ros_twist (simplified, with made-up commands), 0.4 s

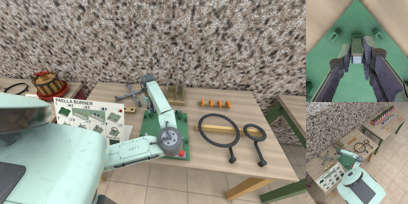R 659 -201 83, 1 -1 -100, 73 -68 1, 19. Base. Camera 62 -330 785, 68 13 -72, 15 -99 -3

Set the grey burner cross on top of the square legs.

twist: {linear: {x: 0.000, y: 0.000, z: 0.016}, angular: {x: 0.00, y: 0.00, z: 0.00}}
gripper: {position: 0.026}
cmd_vel: {linear: {x: 0.000, y: 0.000}, angular: {z: 0.000}}
